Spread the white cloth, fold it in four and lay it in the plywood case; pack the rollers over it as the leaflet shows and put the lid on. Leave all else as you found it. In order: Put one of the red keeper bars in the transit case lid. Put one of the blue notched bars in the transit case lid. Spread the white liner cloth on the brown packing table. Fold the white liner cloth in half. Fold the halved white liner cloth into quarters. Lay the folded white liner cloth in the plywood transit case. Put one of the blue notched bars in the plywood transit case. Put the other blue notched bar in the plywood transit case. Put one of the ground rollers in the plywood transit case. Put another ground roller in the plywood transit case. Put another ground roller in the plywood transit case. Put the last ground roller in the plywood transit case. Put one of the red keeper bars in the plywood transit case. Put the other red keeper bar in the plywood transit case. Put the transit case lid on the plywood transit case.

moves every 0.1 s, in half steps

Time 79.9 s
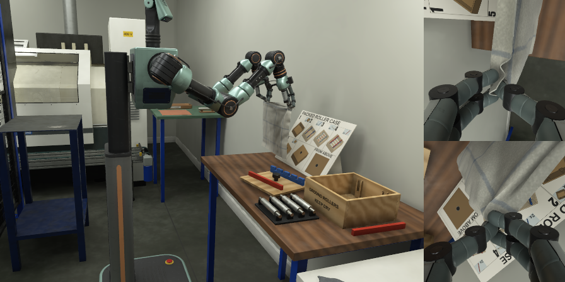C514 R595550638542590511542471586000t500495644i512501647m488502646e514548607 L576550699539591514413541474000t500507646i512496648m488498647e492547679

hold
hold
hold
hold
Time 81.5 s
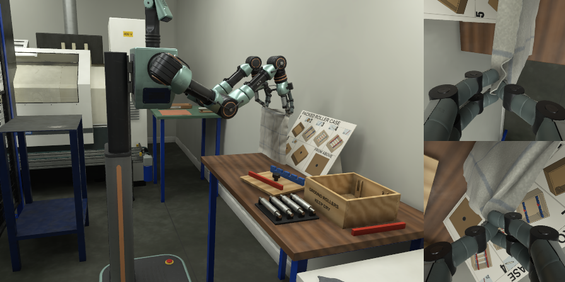C514 R593560638534594510544475586000t500495644i512501647m488502646e513551606 L574560699534594510411535472000t500507646i512496648m488498647e490551679

R465576486515498511500 L464576490485500499500
R452568482524498502500 L452568486481502490500
R441568479532498494500 L441566484479502484500
R438562478535498491500 L436560483478502481500t500492496i500508496m500506497
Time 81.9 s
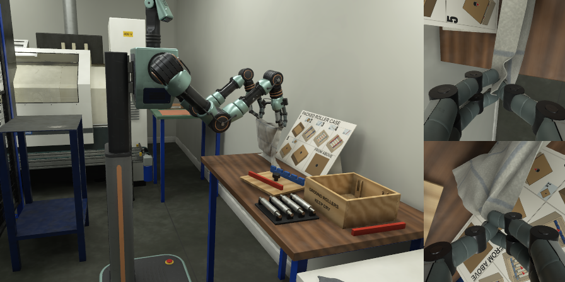C514 R584575635531592525544463582000t500495644i512501647m488502646e504566599 L565575696538592498412536468000t500507646i512496648m488498647e479566679

R438564476536498489500 L436564483477502479500
R440562478534498487500 L439562485479502478500t500491496i500509496m500507497
R438566478531498486500 L438566483481502477500t500490495
R439564480530498484500 L438564483485502476500t500492497i500508497m500505498
